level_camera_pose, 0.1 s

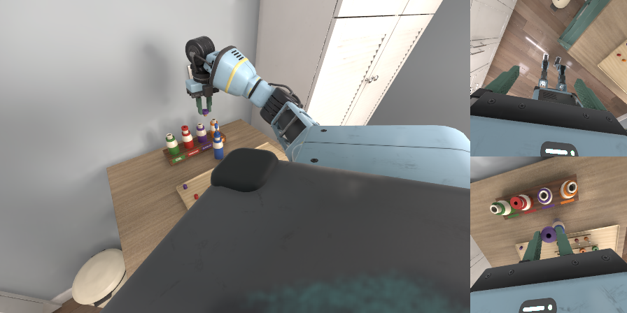R -124 302 620, -8 99 10, 81 0 59, 29. L -318 146 -53, 0 100 0, 50 0 87, 110. Base. Head -60 42. Camera 1420, 0 67 74, 100 0 0
R469576405492599510581500559029 L421537237500600500550500587110 B500500500 E500500

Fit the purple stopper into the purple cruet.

R462577415492599511581499559000 L420537237500600500550500587110
